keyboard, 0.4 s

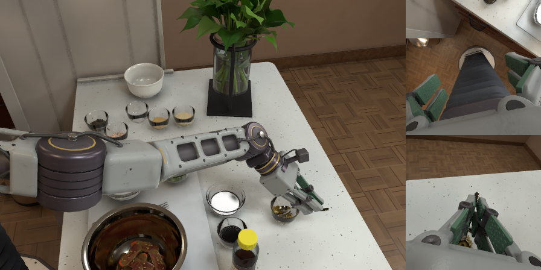R 261 772 570, 70 68 -24, -32 -1 -95, 6. L -557 504 826, 0 100 0, 83 0 -56, 112. Camera 851, 0 69 72, 100 0 0

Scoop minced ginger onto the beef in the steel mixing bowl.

R> d6 r12 s1 i3 j9 x6
